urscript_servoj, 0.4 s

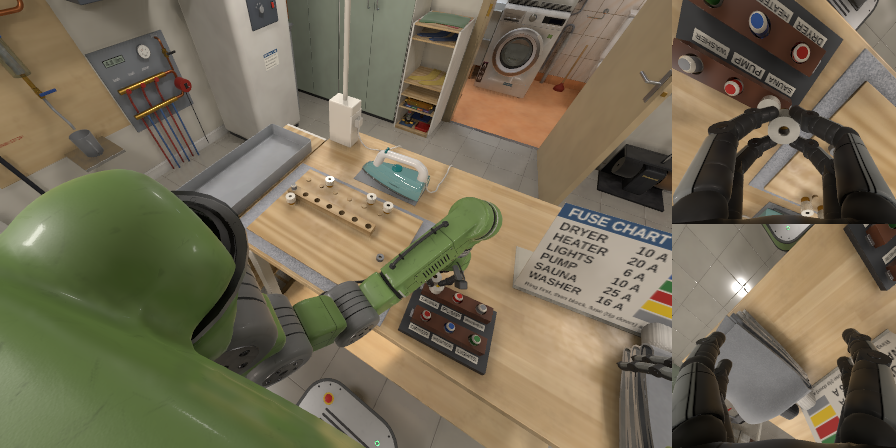R joints 29 -7 87 36 114 156 30, 468 -413 205, 0 1 -100, 58 81 1, 126, tips 18 -74 147, 18 74 147, -18 74 147, -18 -74 147. L joints -22 11 32 75 104 165 74, 508 24 114, -1 1 -100, -60 80 1, 10, tips 19 12 145, 18 -14 145, -18 -14 145, -18 13 145. Torso joints 817. Base. Head 37 53. Camera 93 44 770, 48 37 -80, 60 -80 0
servoj([0.5125, -0.1232, 1.5235, 0.6215, 1.9832, 2.7199, 0.5187]) # right
rq_move(0) # right
set_thumb([0.018, -0.074, 0.147]) # right
set_index([0.018, 0.074, 0.147]) # right
set_middle([-0.018, 0.074, 0.147]) # right
set_ring([-0.018, -0.074, 0.147]) # right
servoj([-0.3893, 0.1958, 0.5635, 1.3008, 1.8175, 2.8851, 1.2878]) # left
rq_move(235) # left
set_thumb([0.019, 0.012, 0.145]) # left
set_index([0.018, -0.014, 0.145]) # left
set_middle([-0.018, -0.014, 0.145]) # left
set_ring([-0.018, 0.013, 0.145]) # left
set_torso([0.817])
set_base([0.000, 0.000, 0.0000])
set_head([0.6481, 0.9199])

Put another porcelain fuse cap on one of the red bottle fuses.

servoj([0.5130, -0.1245, 1.5253, 0.6209, 1.9831, 2.7210, 0.5176]) # right
servoj([-0.4964, 0.5338, 0.0819, 1.4153, 1.9536, 2.7470, 2.1633]) # left
rq_move(255) # left
set_thumb([0.018, 0.003, 0.141]) # left
set_index([0.018, -0.001, 0.140]) # left
set_middle([-0.018, -0.001, 0.140]) # left
set_ring([-0.018, 0.001, 0.140]) # left
set_base([0.000, 0.000, 0.0002])
set_head([0.6469, 0.9199])
